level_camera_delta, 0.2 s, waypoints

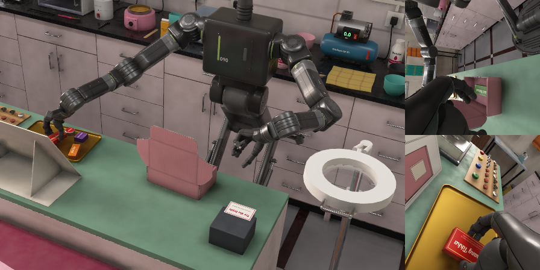R -530 1170 1753, 0 100 0, -83 0 56, 40, tips 15 19 124, 24 73 125, 6 74 125, -9 40 58, -21 40 53. L 180 1018 1435, -50 83 -23, 35 -5 -94, 54, tips 15 -12 124, 24 -81 125, 6 -82 125, -10 -40 66, -21 -39 60. Camera 2005, 3 54 84, 100 -5 0

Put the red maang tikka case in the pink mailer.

R506459498500493500485t501517497i499491499m500492498r499501498l500501498 L500500500500500500499t500500500i500500500m500500500r500500500l500500500
